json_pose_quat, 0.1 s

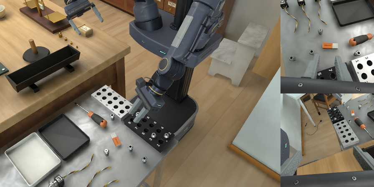R 435 -181 263, 4 83 -56, 96 -19 -22, 110. L 600 256 141, 55 -22 -81, -37 -93 0, 32. Camera 967 593 787, -52 -45 -73, -67 74 3
{"right": {"position": [0.435, -0.181, 0.263], "rotation": [0.367, -0.714, -0.519, -0.293], "gripper": 0.110}, "left": {"position": [0.600, 0.256, 0.141], "rotation": [0.057, 0.933, -0.182, 0.304], "gripper": 0.032}}

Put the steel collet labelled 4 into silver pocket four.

{"left": {"position": [0.620, 0.253, 0.131], "rotation": [0.051, 0.941, -0.166, 0.290]}}
